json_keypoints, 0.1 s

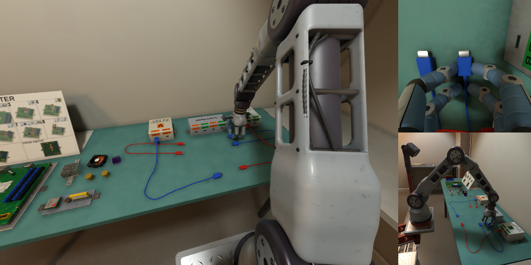R 831 -155 15, -1 0 -100, 100 1 -1, 17, tips 19 -16 147, 18 17 146, -18 12 145, -18 -12 145. Base. Head -13 40. Camera 319 171 514, 75 -18 -64, -23 -97 0
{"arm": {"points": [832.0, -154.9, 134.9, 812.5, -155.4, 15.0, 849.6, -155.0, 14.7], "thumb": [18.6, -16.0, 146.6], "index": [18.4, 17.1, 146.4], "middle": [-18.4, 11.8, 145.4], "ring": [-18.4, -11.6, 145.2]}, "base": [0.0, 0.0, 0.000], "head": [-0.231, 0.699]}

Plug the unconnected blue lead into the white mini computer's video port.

{"arm": {"points": [828.7, -154.1, 145.0, 820.2, -155.1, 24.9, 840.2, -154.9, 25.1], "thumb": [18.6, 16.7, 126.5], "index": [18.4, -28.0, 115.4], "middle": [-18.4, -28.2, 116.5], "ring": [-18.4, 28.0, 116.7]}, "base": [0.0, 0.1, 0.000], "head": [-0.229, 0.697]}
